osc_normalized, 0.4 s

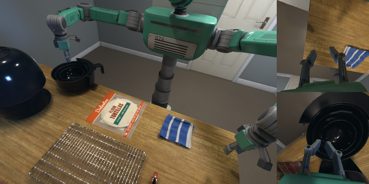R 407 -553 153, 1 -1 -100, 71 71 0, 15. L 546 410 113, -7 -5 -100, 51 -86 0, 41. Base. Camera 931 148 634, -67 -27 -69, -43 90 6

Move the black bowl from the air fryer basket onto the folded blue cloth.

[-0.019, -0.014, -0.073, 0.008, 0.002, 0.000, 0.74, 0.003, 0.001, 0.000, 0.000, 0.000, 0.000, 0.30, 0.000, 0.000, 0.000]
